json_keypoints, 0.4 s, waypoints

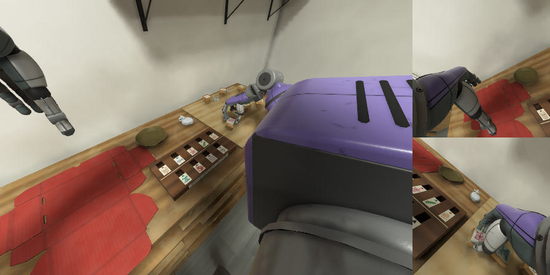R 380 -545 869, 0 5 -100, 100 4 0, 29, tips 15 24 125, 24 69 126, 6 69 124, -10 43 56. L 480 -63 1109, 0 0 -100, -100 0 0, 96, tips 15 12 123, 21 -106 124, 4 -106 125, -13 -107 122. Base. Head -52 43. Camera 158 -65 1239, 44 -58 -68, -79 -61 0
{"right": {"points": [379.8, -550.4, 988.5, 355.5, -545.7, 868.6, 404.8, -543.5, 868.8], "thumb": [15.1, 24.4, 124.7], "index": [23.7, 68.6, 125.7], "middle": [5.7, 69.0, 124.2], "ring": [-10.2, 43.5, 55.7]}, "left": {"points": [480.0, -62.9, 1228.8, 422.1, -63.4, 1108.8, 538.1, -63.5, 1108.9], "thumb": [15.1, 12.0, 123.1], "index": [21.1, -105.7, 124.2], "middle": [4.0, -106.3, 125.3], "ring": [-12.5, -106.9, 121.6]}, "base": [0.0, 0.0, 0.000], "head": [-0.916, 0.754]}

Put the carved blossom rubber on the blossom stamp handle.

{"right": {"points": [379.9, -550.5, 987.0, 352.1, -545.8, 867.1, 407.6, -543.3, 867.2], "thumb": [14.9, 21.3, 124.8], "index": [23.8, 72.5, 125.8], "middle": [5.7, 72.7, 124.1]}, "left": {"points": [480.2, -63.2, 1228.8, 422.2, -63.7, 1108.8, 538.2, -63.7, 1108.8]}}
